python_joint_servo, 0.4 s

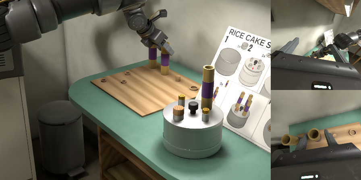R joints 101 -2 -115 81 -50 -24 -25, 679 44 112, 64 19 -74, 29 -96 0, 56. L joints 54 56 -27 137 -44 -25 -82, 538 192 361, 75 -66 -7, -66 -75 -3, 110. Torso joints 693. Camera 55 -1461 734, 28 85 -44, 95 -32 -1
right.servo_j([1.764, -0.029, -2.006, 1.406, -0.867, -0.415, -0.439])
right.gripper.move(0.056)
left.servo_j([0.934, 0.981, -0.470, 2.385, -0.766, -0.436, -1.425])
left.gripper.move(0.110)
torso.move(0.693)

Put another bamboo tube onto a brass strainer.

right.servo_j([1.763, -0.030, -2.006, 1.402, -0.867, -0.414, -0.442])
right.gripper.move(0.000)
